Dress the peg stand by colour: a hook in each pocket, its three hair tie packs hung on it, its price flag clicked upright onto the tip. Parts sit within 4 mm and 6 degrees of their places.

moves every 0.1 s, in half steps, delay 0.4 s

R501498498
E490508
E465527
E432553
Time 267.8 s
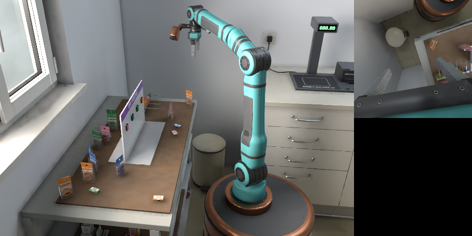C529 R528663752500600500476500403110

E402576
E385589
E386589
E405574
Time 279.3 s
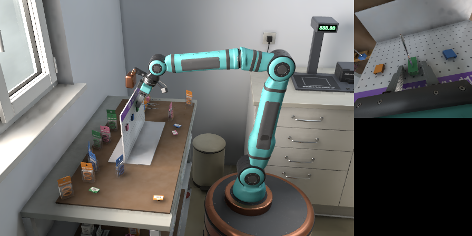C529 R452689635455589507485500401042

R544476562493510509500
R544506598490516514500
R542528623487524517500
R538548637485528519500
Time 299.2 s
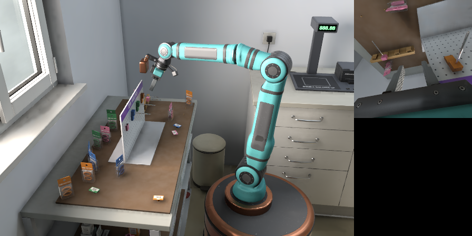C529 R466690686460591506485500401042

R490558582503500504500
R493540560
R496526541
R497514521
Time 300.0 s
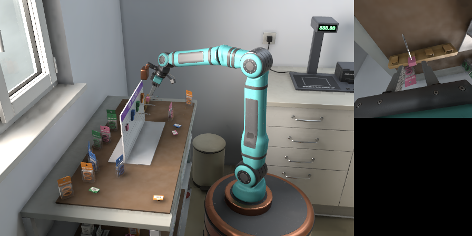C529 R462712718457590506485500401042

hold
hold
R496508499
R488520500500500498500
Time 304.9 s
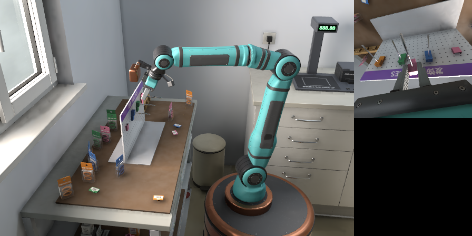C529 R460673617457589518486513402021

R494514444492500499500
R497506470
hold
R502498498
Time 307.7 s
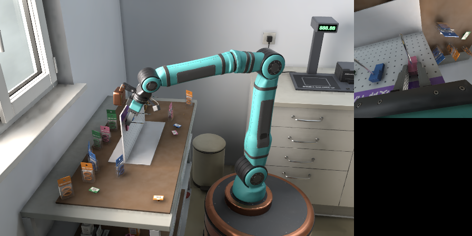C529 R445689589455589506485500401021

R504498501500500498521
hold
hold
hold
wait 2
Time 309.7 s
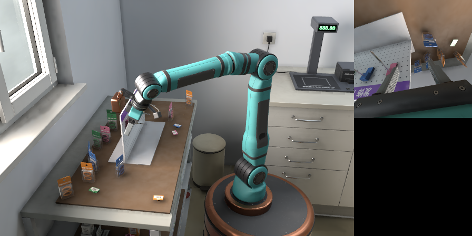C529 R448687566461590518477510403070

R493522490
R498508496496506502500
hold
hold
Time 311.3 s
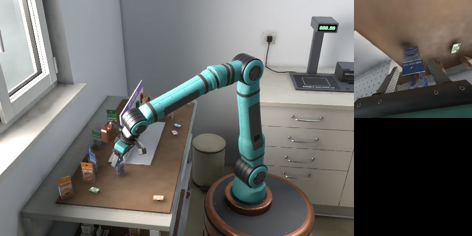C529 R437717555462591518457500410070

hold
hold
hold
hold
hold
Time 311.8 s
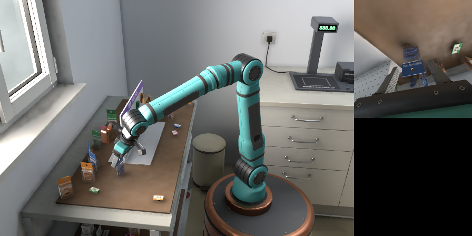C529 R436717555462591518457500410066

R501480502
R503462501
R511438504503494501500
R525424506506486499500
R557426513514472498500
R589438524517460494500
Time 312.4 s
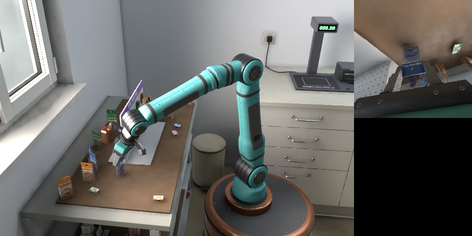C529 R436717555462591518457500410049

R620456541512464491500
R635468559503478489500
R634478579490496486500
R625484597482508486500
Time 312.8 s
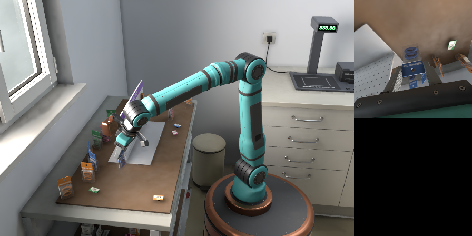C529 R440706556462590518463503407049

R604484618482508485500
R583480633486504491500
R554474641491496498500
R529470639498492507500
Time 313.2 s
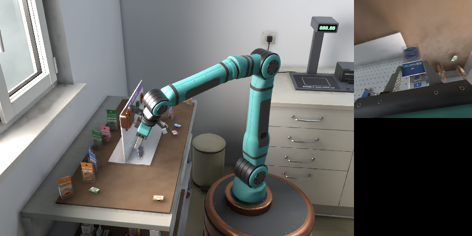C529 R461700565464592516479508403049

R506470624501488512500
R491470605504488518500
R483476577505490515500
R485482552505492513500
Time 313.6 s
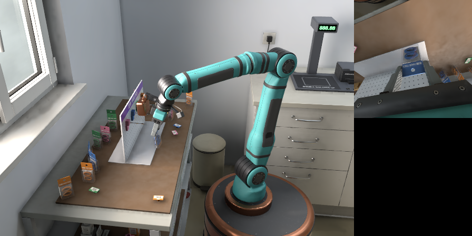C529 R476697586470595508476500403049

R489490528
hold
hold
hold
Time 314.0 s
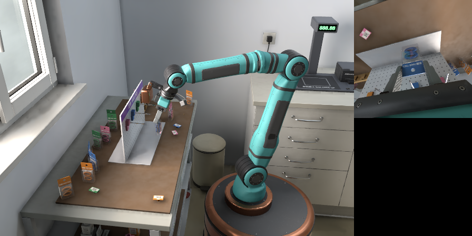C529 R476693605462592506483499401049

hold
hold
hold
R502498498
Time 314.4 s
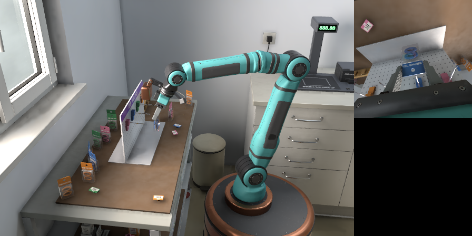C529 R474692608459591506485500401049

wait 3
R492498501500498502500
R480498503
R470498504
R466498505
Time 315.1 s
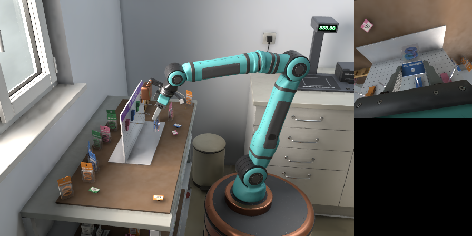C529 R474692608459591506485500401049

R462496505
R458494506
R447494508
R439496509
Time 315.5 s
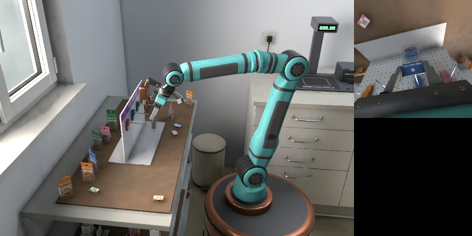C529 R470692608458591506486500401049

R439496509
R447496508
R460496506
R474498504
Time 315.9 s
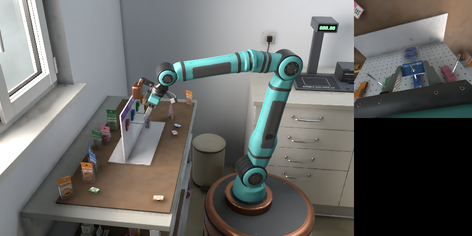C529 R462691610458591506486500401049

R486500504
hold
hold
R502498500
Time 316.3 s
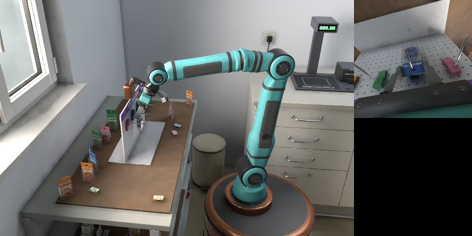C529 R453691611458591506486500401049

R502498500
hold
R502498500500500500521
hold
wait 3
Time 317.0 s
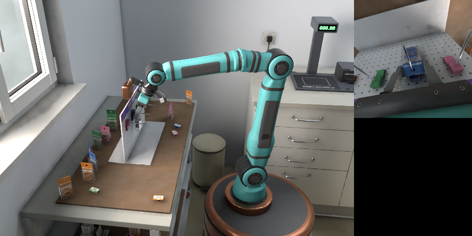C529 R452692611458591506486500401049

hold
R508482501
R516464500
R524434499502498500500
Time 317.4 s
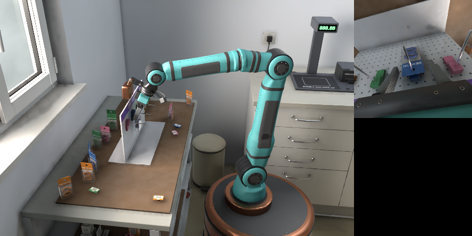C529 R452692611458591506486500401070

R524410501502492500500
R501392508504478499500
R470386518506464501500
R428406527506452503500
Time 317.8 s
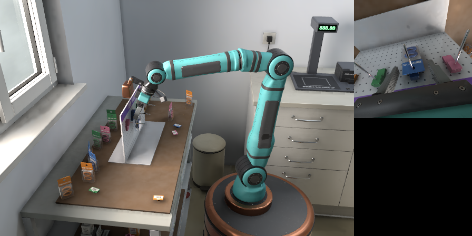C529 R452690611458591506486500401070

R399434532504444506500
R383480534504438504500
R381520534504432500500
R395554532507426495500
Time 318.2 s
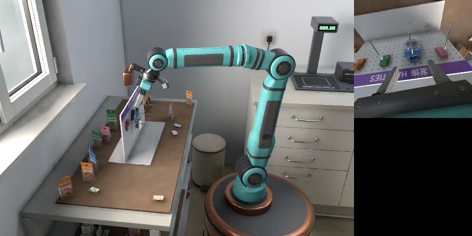C529 R453673612457590503497502400070

R410574530509420490500
R429588525509416489500
R440598522507416488500
R447608519500422490500
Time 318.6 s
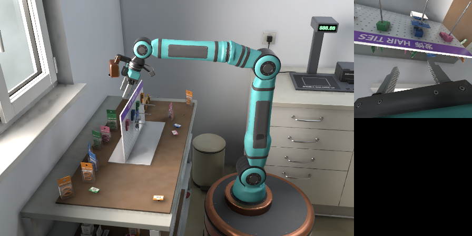C529 R435667617457590491531505405070

R453610518494430494500
R461604515489446498500
R470590512486460499500
R479568506487476502500
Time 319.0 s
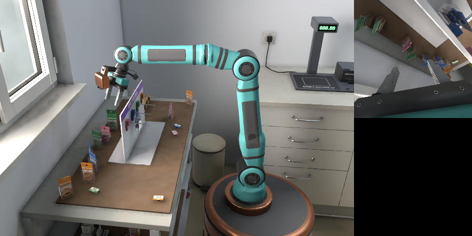C529 R422679621469593479567506426070

R485546505490484502500
R493524503
hold
hold
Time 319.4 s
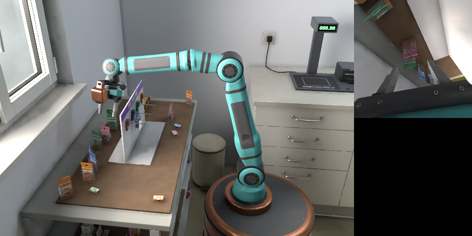C529 R414698624483593467591502458070

hold
R501514496499500498500
R500530489
R498548482
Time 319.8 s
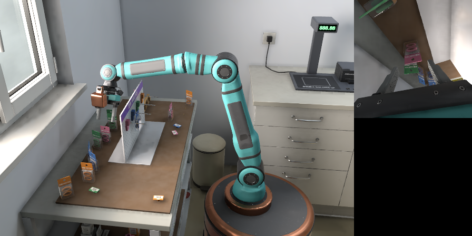C529 R411706625485591460594501467070

R496552478
R495546479
R497536484
R499518490
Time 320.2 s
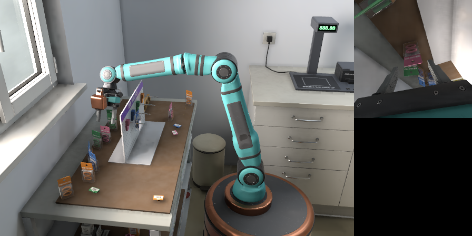C529 R411709624486591460594500467070

hold
hold
hold
R503498501500500500477
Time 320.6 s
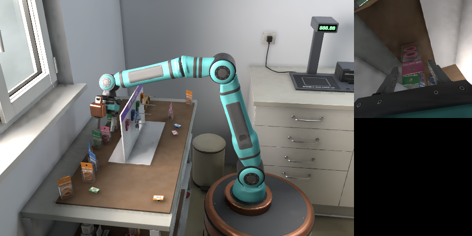C529 R410717620486591460594500467070

hold
hold
hold
hold
hold
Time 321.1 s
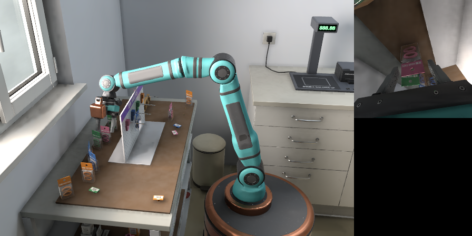C529 R410718620486591460594500467070

R500482500
R502462499
R506426498503502501500
R511396496508508504500
R524372491512518509500
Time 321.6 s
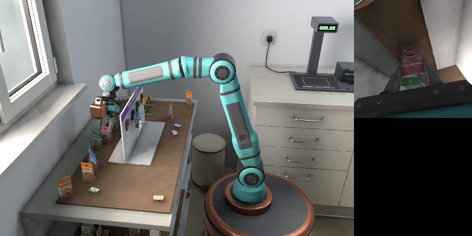C529 R410718620486591460594500467049

R537360486518528513500
R550354480518538518500
R555354477516542521500
R560356473512546527500
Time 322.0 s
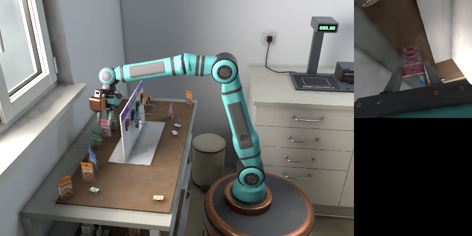C529 R411705620484591462593501464049

R565360472511546529500
R571362469509544533500
R578368466508544532500
R593384461504546527500
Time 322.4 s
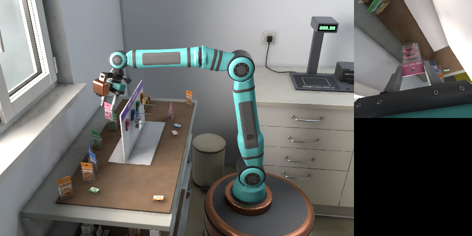C529 R417684617471592475585513448049

R607408457498548517500
R622452453490550500500
R630496451487552484500
R630544450484554471500
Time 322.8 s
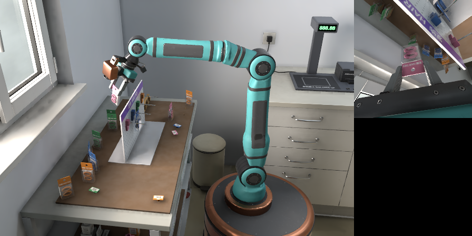C529 R431658611448585493561531427049

R624578449484554464500
R611604450484552464500
R594620449482550470500
R571628448482548482500
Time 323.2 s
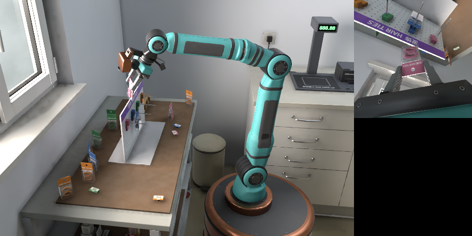C529 R451651603448586505537527411049

R546626448482544497500
R520612453483536511500
R503592460486530518500
R493566470487520519500
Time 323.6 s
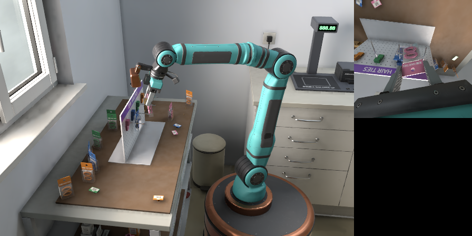C529 R467666595465593509515515402049

R492542479491514517500
R495522489
hold
hold
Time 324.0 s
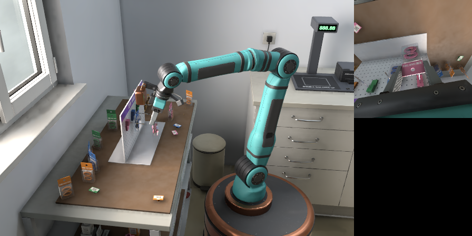C529 R472687586464593508490504401049

R502498500498500500500
hold
hold
hold
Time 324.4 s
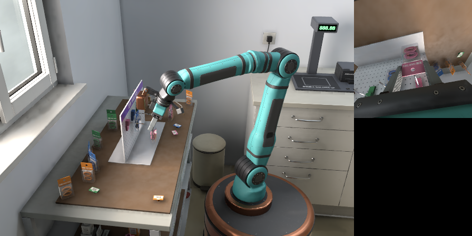C529 R471692584459591507485501401049

R490498503
R479498507500500502500
R469498507
R465496507
R463496508
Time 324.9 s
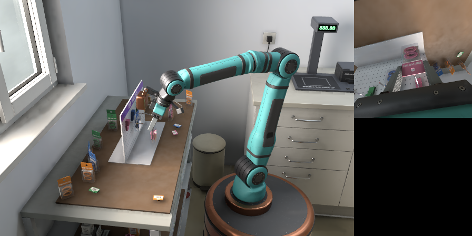C529 R471692584459591506485500401049

R459496508
R447496508
R437494510
R437494510
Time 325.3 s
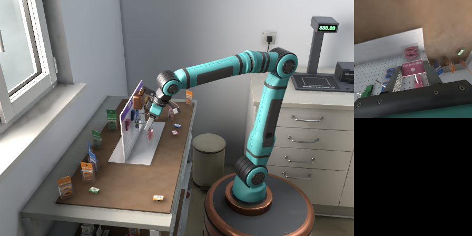C529 R466692585458591506485500401049

R445496508
R461498508
R473498506
R484500504
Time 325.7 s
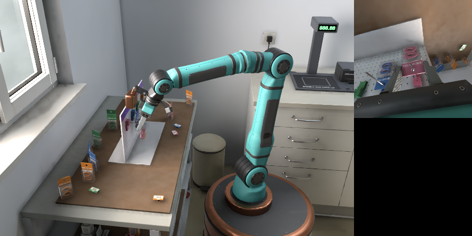C529 R457691587458591506485500401049

hold
hold
hold
hold
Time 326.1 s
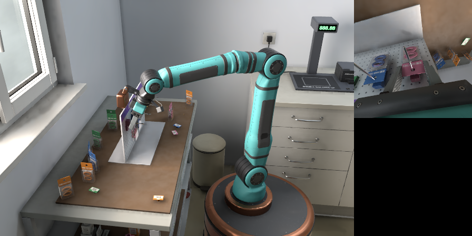C529 R449691588458591506485500401049

hold
hold
R504496501
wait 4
R502498502500500500521
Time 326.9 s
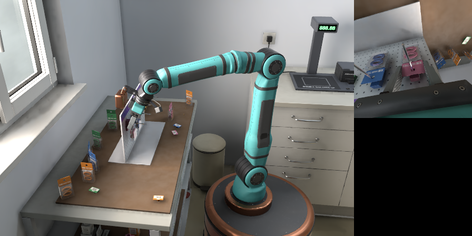C529 R448692588458591506485500401049

hold
hold
hold
hold
hold
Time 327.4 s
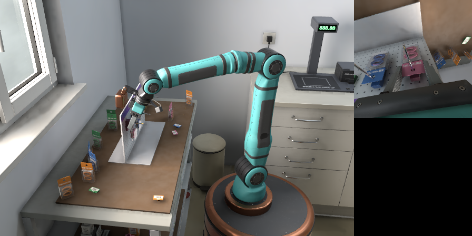C529 R448692588458591506485500401049

hold
R508482501
R516464500
R526432500502496500500
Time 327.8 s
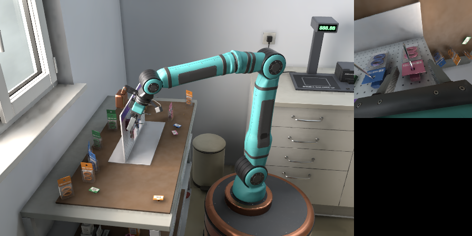C529 R448692588458591506485500401070

R527408504502492500500
R504390516504480499500
R474386530506468499500
R434406541504458502500
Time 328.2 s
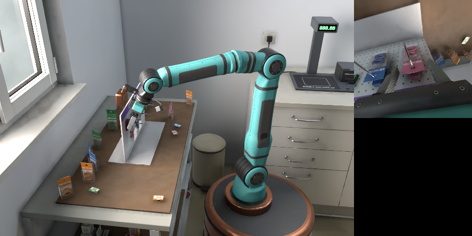C529 R449690588458591506485500401070

R404436547502452504500
R387482552502444502500
R383520554502438498500
R392556552505432493500
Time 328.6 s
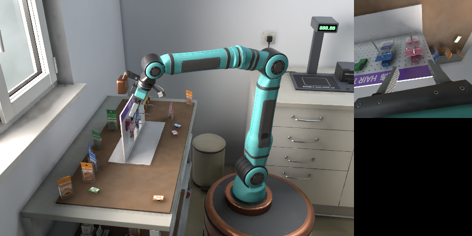C529 R450673590458591504495502400070

R405576551507428489500
R417592548509424488500
R427600546505424489500
R431608543499432494500
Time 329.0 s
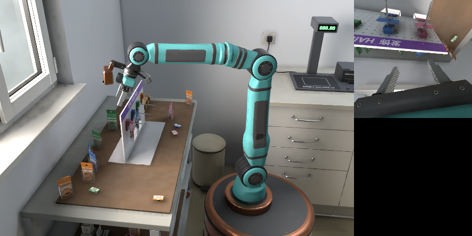C529 R432667598459591492526504404070

R436610538493442499500
R446600533489456503500
R456586528488468504500
R469562519489480505500
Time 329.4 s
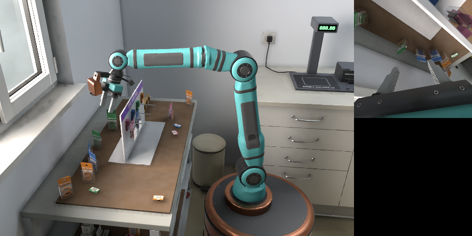C529 R417682606471594481565504424070

R480544513491488504500
R490522506
hold
R501500502
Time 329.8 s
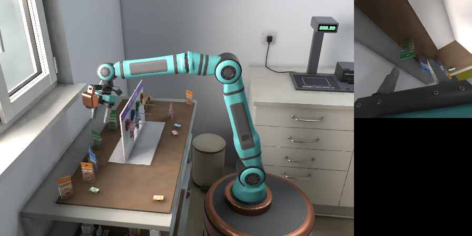C529 R407700612479592468584501446070

hold
hold
hold
R498512497500502500500
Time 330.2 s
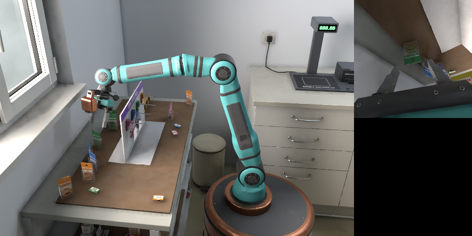C529 R404706614479591463587500451070

R494528490
R490546483500502500500
R490552478
R491546480
R494536485
R498520492
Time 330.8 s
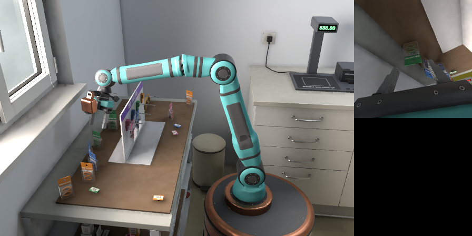C529 R403708613479591464587500450070

R501508497
hold
hold
R503498501500500500477
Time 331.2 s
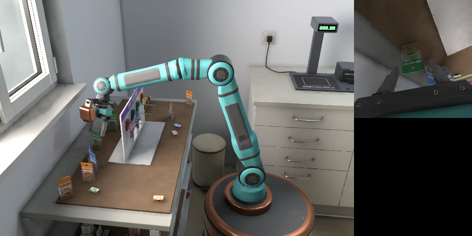C529 R401715610479591464586500450070

hold
hold
hold
hold
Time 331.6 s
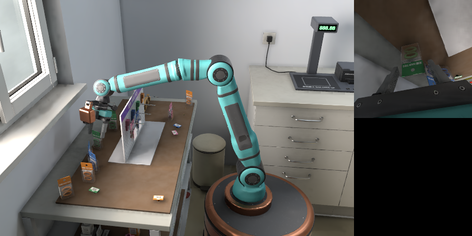C529 R401718609479591464586500450070

hold
R501480502
R503460501
R508424502502502503500
R519394505504504507500
R537370511507508512500
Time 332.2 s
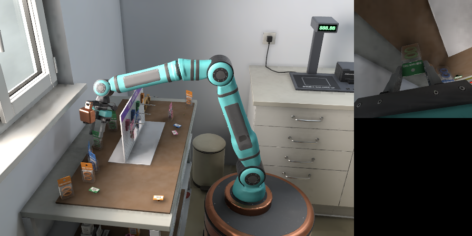C529 R401718609479591464586500450049

R554360517510514517500
R568356519509522523500
R577358520507528526500
R584360520502534528500
